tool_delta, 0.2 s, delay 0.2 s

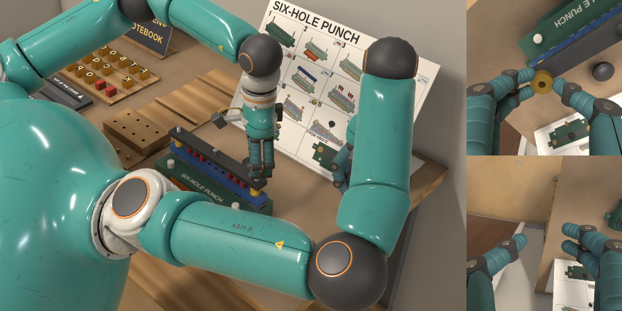R 215 696 759, 0 100 0, -86 0 50, 40, tips 0 -29 146, 12 28 146, -12 28 146. L 48 780 918, 0 100 0, -18 0 98, 18, tips 0 17 145, 12 -18 146, -12 -18 146. Base. Camera 909, 0 64 77, 100 -1 0

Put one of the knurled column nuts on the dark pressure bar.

R500500500500500500501t500500500i500500500m500500500 L500500502500500500485t500491497i500506498m500507498
